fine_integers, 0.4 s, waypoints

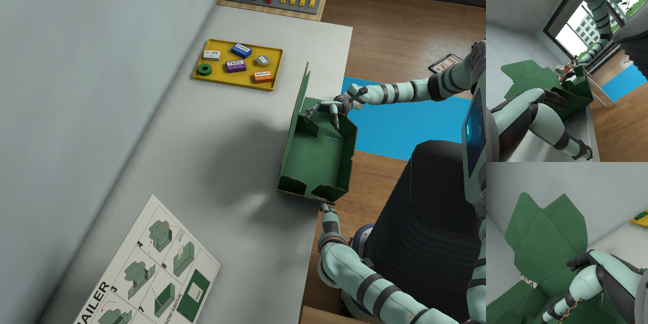R 469 -114 878, 0 100 1, 99 0 14, 81, tips 13 -8 104, 18 86 105, 3 87 106. L 404 238 874, 9 -39 -92, -26 88 -40, 78, tips 13 6 104, 18 -84 105, 4 -84 106. Base. Camera 485 774 1812, 15 -58 -80, -96 -27 1
46909,-11408,87774,-11292,-13024,-13126,8060,1266,-806,10401,1797,8618,10525,321,8658,10558,40360,23751,87445,-4339,30143,-6307,7756,1282,608,10389,1778,-8445,10516,386,-8369,10572,0,0,0

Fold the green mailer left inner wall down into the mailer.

47040,-11492,87159,-11458,-12680,-12877,8007,1270,-826,10426,1795,8731,10519,-790,8914,10358,40859,21573,88243,-5359,28220,-9591,7211,1284,386,10403,1781,-8213,10558,370,-8161,10538,-3,3,4
